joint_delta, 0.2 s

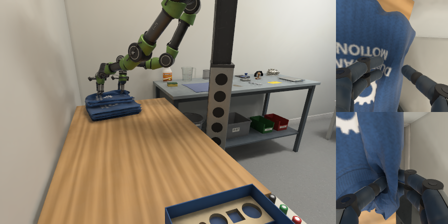R joints 1 19 75 -160 100 -126, 618 -223 900, 30 -21 -93, 52 -78 35, 5, tips 0 -13 145, 12 9 147, -12 8 148. L joints -24 38 37 55 -20 111, 744 -111 922, 37 -21 -90, 60 -69 41, 28, tips 0 23 145, 12 -22 146, -12 -22 147. Torso joints 748. Base. Camera -36 1163 1284, 18 -92 -35, -98 -19 0

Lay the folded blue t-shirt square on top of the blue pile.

R500500500500500500495t500523488i500482490m500479489 L507474590355434655520t500509501i500491500m500491500 B500500500
